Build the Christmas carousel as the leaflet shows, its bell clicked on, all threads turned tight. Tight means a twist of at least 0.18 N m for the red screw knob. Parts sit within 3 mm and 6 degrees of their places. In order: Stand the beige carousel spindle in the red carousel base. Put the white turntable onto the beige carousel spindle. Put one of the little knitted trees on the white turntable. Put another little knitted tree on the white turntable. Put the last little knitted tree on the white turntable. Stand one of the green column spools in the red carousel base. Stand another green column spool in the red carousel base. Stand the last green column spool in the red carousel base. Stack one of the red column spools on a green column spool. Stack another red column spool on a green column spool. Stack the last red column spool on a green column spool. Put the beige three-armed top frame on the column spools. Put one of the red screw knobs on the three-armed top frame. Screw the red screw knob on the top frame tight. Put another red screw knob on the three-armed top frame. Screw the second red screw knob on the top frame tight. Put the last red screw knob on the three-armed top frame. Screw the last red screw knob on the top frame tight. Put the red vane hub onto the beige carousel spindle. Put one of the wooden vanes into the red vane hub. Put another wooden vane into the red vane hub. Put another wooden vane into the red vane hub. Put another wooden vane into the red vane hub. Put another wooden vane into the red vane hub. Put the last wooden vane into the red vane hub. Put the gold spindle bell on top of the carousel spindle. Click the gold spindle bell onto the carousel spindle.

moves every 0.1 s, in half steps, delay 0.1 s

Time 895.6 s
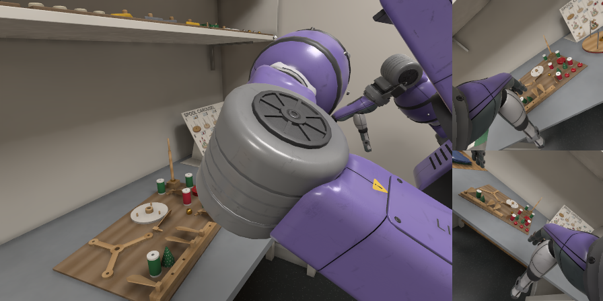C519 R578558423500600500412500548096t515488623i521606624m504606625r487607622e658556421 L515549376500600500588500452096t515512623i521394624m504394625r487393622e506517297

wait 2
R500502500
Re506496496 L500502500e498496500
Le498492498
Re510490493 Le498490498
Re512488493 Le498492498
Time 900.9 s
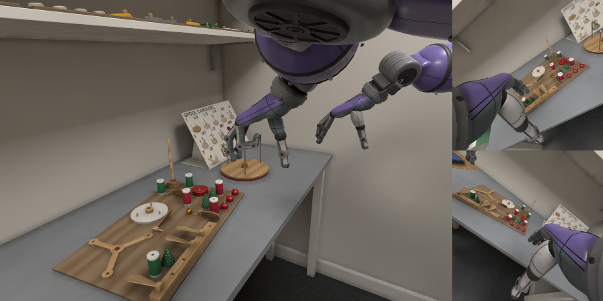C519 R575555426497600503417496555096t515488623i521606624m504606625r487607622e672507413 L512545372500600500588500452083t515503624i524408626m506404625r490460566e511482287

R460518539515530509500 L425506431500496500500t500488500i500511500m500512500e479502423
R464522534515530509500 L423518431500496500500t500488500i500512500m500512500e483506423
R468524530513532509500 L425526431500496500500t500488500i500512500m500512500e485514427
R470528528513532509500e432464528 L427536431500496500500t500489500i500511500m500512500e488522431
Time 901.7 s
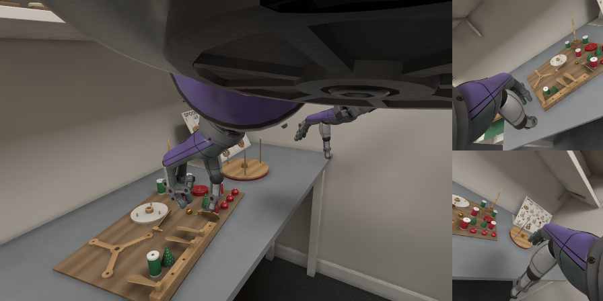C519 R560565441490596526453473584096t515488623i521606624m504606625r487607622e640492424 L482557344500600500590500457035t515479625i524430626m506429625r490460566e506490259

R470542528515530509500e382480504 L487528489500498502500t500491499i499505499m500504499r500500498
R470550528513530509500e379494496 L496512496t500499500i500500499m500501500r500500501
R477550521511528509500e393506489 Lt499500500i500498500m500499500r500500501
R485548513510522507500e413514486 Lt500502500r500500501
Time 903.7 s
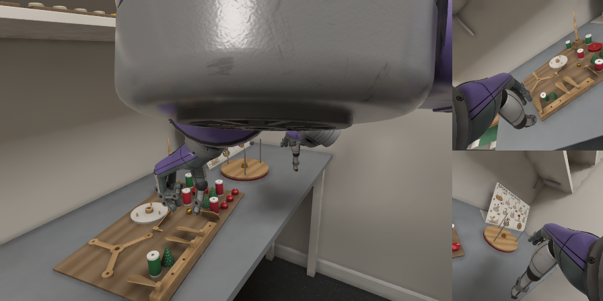C519 R550580468492591541483458589096t515488623i521606624m504606625r487607622e607492441 L477563361500600500590500457031t515476624i524430625m506430625r490460566e503492278

B522471498
B523470497
B525468497
B526466497
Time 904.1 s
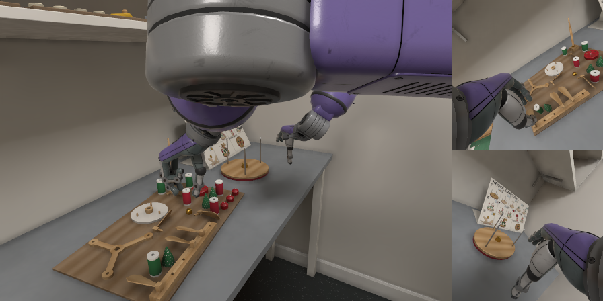C519 R549580485492591541483458589096t515488623i521606624m504606625r487607622e605492457 L475562379500600500590501456031t515476624i524430625m506430625r490460566e500492295

B527465497
B528464497
B528463497
B529461497
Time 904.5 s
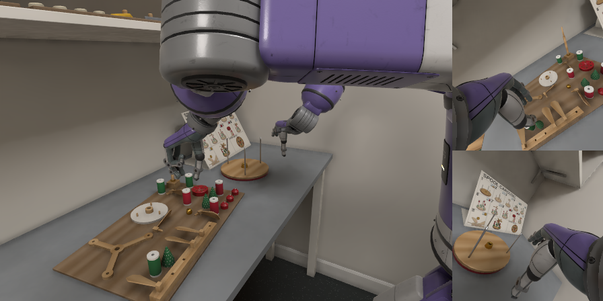C519 R548580505493591542484458589096t515488623i521606624m504606625r487607622e604492477 L472562400500600500590500456031t515476624i524430625m506430625r490460566e497492316

B529462497
B530461497
B530461497
B531460497
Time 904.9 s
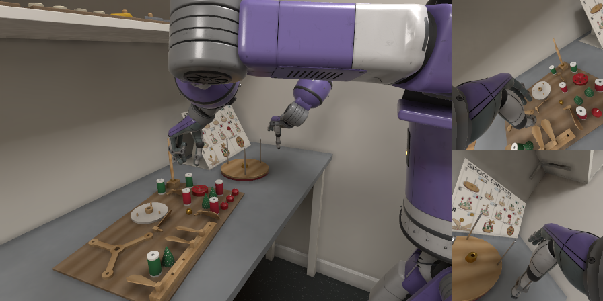C519 R546580527493591542485458589096t515488623i521606624m504606625r487607622e602492499 L470562423500600500589500455031t515476624i524430625m506430625r490460566e494492339

B530461496
B529462496
B529462497
B530462497
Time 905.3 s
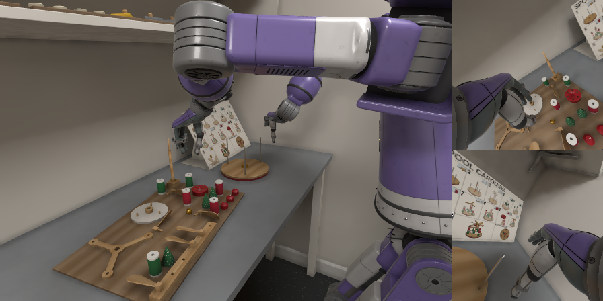C519 R546580549494591542486458590096t515488623i521606624m504606625r487607622e601492520 L468562445500600500589500454031t515476624i524430625m506430625r490460566e491492361

B529463497
B527464497
B526465497
B525467497
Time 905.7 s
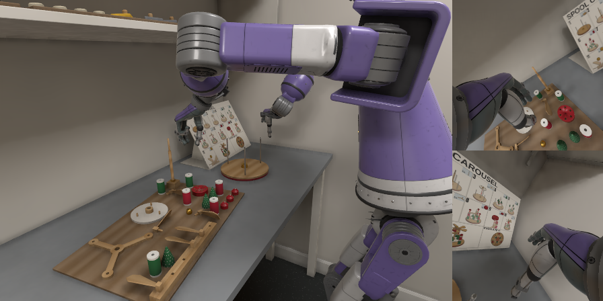C519 R545580570494591542487458590096t515488623i521606624m504606625r487607622e600492540 L466563467500600500588500453031t515476624i524430625m506430625r490460566e488492382

B524469498
B523470498
B521472498
B519475498
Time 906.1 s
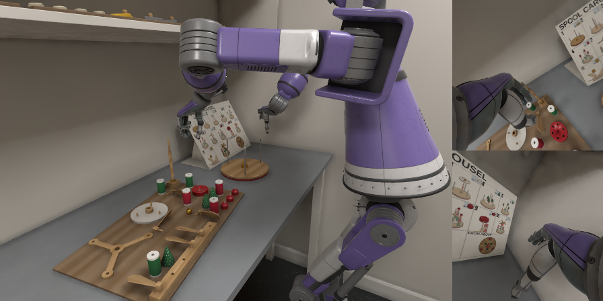C519 R544580587494591542487458590096t515488623i521606624m504606625r487607622e599492557 L465563485500600500588500452031t515476624i524430625m506430625r490460566e487492399

B518477498
B516479498
B514482498
B513484498
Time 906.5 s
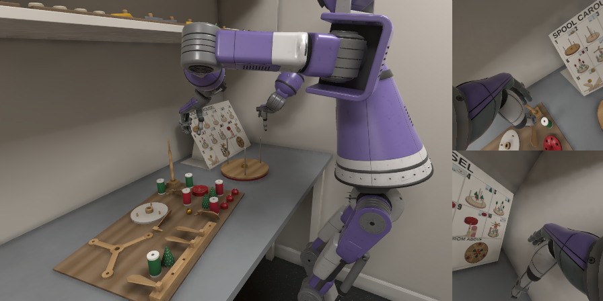C519 R544580599495591542488458590096t515488623i521606624m504606625r487607622e599492568 L464563497500600500588500452031t515476624i524430625m506430625r490460566e485492412

B511486499
B508489499
B506492499
B504495500
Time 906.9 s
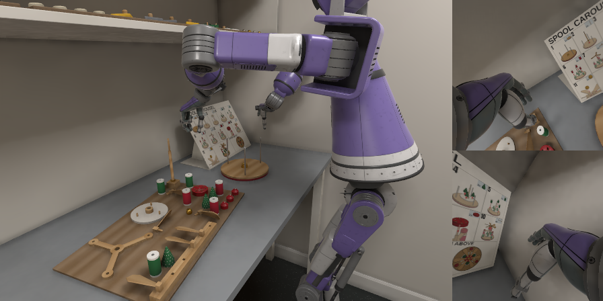C519 R544580606495591542488458590096t515488623i521606624m504606625r487607622e599492575 L464563504500600500588500452031t515476624i524430625m506430625r490460566e484492419

hold
hold
hold
hold
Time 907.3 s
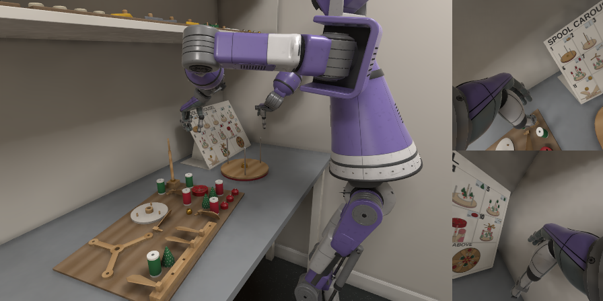C519 R544580606495591542488458590096t515488623i521606624m504606625r487607622e599492575 L464562504500600500588500452031t515476624i524430625m506430625r490460566e484492419

hold
L484492493
L465484486
L446486477
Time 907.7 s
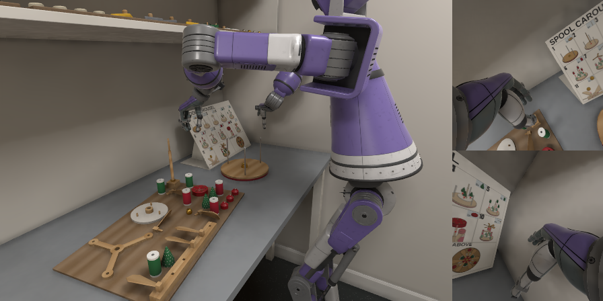C519 R544580606495591542488458590096t515488623i521606624m504606625r487607622e599492575 L460561503500600500588500452031t515476624i524430625m506430625r490460566e484492417

L432492472
L426500469
L428506471e501504486
L442512476e500504494
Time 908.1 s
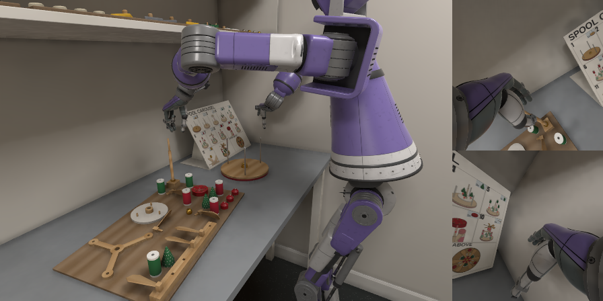C519 R544580606495591542488458590096t515488623i521606624m504606625r487607622e599492575 L445561496500600500588500452031t515476624i524430625m506430625r490460566e485493413

L459516483
L477514489
hold
hold
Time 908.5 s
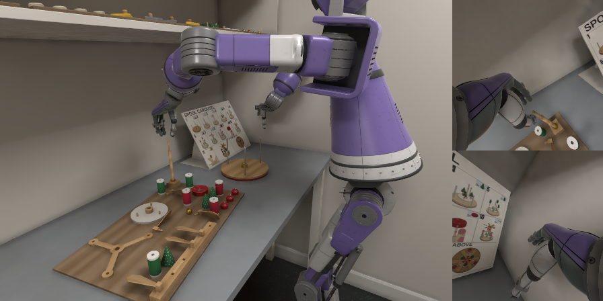C519 R544580606495591542488458590096t515488623i521606624m504606625r487607622e599492575 L439563493500600500588500452031t515476624i524430625m506430625r490460566e484494412

hold
L502522500
L502542500
L500550500
L500548500502498500500
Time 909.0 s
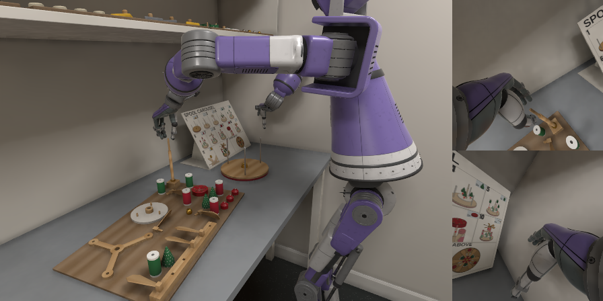C519 R544580606495591542488458590096t515488623i521606624m504606625r487607622e599492575 L439569493500600500588500452031t515476624i524430625m506430625r490460566e484498413

L500548500
L500544500e501518512
L500542500e501516512
L500540500
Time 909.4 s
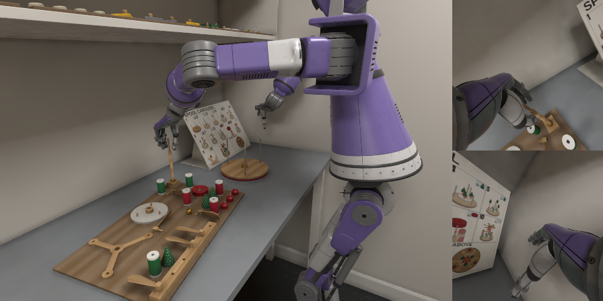C519 R544580606495591542488458590096t515488623i521606624m504606625r487607622e599491575 L439578494500600501588501452031t515476624i524430625m506430625r490460566e484502415

L500526498
L500506498500500500500
hold
L500500500
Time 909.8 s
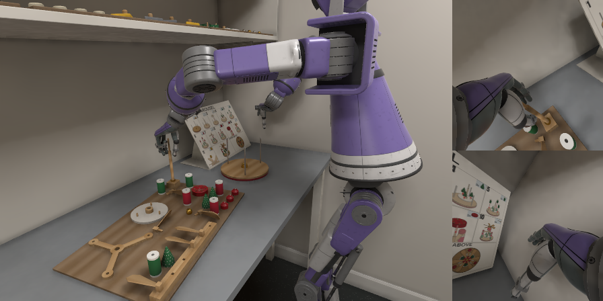C519 R544580606495591542488458590096t515488623i521606624m504606625r487607622e599492575 L439583493500600501588500452031t515476624i524430625m506430625r490460566e484504416

Lt500498500i500503500m500503500
Lt500495500i500505500m500505500
Li500505500
Lt500496500i500505500m500505500
Lt500497500i500505500m500505500
